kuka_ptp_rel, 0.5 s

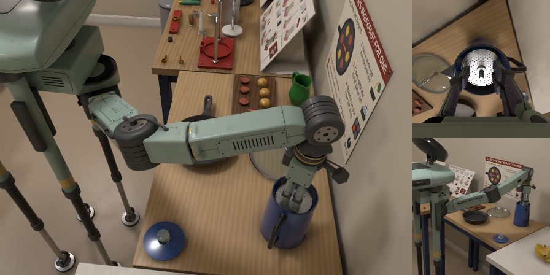R joints 57 111 -84 61 -74 105 32, 786 -244 171, 1 0 -100, -40 -92 0, 46. Torso joints 618. Base. Camera 637 -714 868, -9 66 -75, 99 14 1

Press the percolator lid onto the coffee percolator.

PTP_REL {A1 -1.17, A2 2.24, A3 0.64, A4 -3.53, A5 0.83, A6 2.58, A7 -1.06}
GRIP(46.3)
